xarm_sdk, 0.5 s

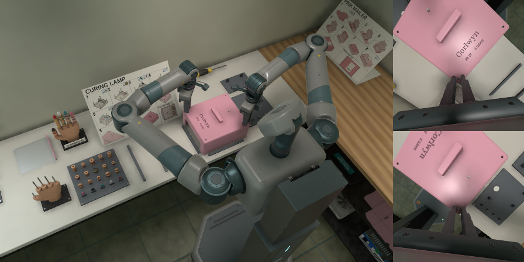R 380 -130 126, -1 1 -100, 49 -87 -1, 16. L 573 85 124, 0 0 -100, -73 68 0, 16. Base. Camera -354 589 1464, 49 -30 -82, -47 -88 4
right.set_servo_cartesian([380.5, -130.3, 125.6, -179.3, 0.3, 29.6])
right.set_gripper_position(109)
left.set_servo_cartesian([573.1, 85.4, 124.1, -179.8, -0.1, -132.8])
left.set_gripper_position(106)
base.move(0.0, 0.0, 0.0)

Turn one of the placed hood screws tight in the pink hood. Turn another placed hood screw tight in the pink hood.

right.set_servo_cartesian([380.5, -130.2, 125.6, -179.3, 0.3, 29.6])
left.set_servo_cartesian([572.9, 86.0, 124.2, -180.0, 0.0, -120.9])
left.set_gripper_position(0)
base.move(0.0, -0.1, 0.0)
